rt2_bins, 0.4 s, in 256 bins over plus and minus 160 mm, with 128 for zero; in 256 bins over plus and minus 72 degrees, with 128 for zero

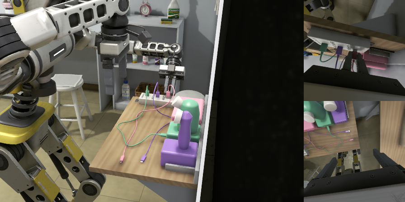R 364 -174 1106, 0 0 -100, 0 -100 0, 110. L 458 280 876, -2 -77 -63, 100 -4 2, 15. Base. Camera 590 -914 1438, -15 88 -45, 98 18 2

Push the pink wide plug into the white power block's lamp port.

0 128 128 128 128 128 128 0 128 127 117 128 128 128 255 128 128 128
